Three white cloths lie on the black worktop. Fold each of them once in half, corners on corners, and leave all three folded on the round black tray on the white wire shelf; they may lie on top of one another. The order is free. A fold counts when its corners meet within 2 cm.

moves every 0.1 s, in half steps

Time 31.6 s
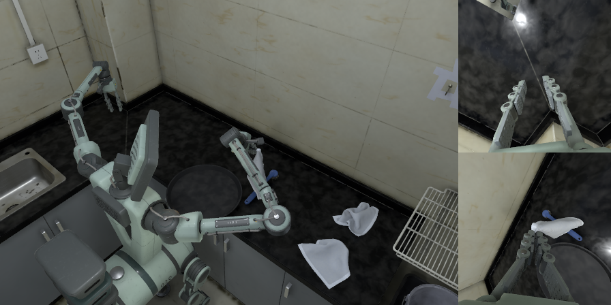C543 R516751534537574556475566430003e532731428 L340783655510599492401510500037e323730576

R392456549531522538500e495478565
R389462551531520540500e492480566
R387464550530520542500e489484571
R387464550528520543500
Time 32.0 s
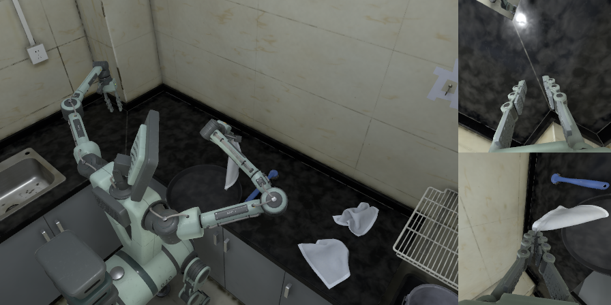C543 R492742544526569568445568452003e530727443 L340783655510599492401510500037e323730576

R389466551523518542500
R388472553519516542500
R385482554513512541500
R385490554506508539500e457488589
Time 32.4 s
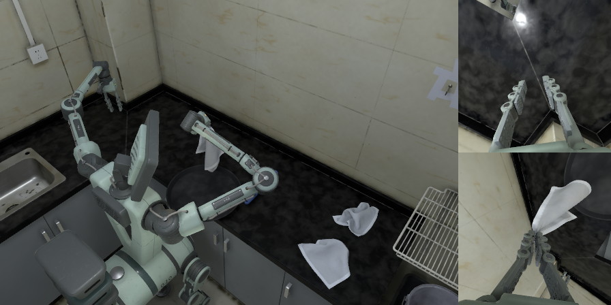C543 R467735556514565574421552469003e523724464 L340783655510599492401510500037e323730576

R387502555501506536500e451492587
R387510555496502533500e444496588
R387516555491500530500
R387518555489500529500
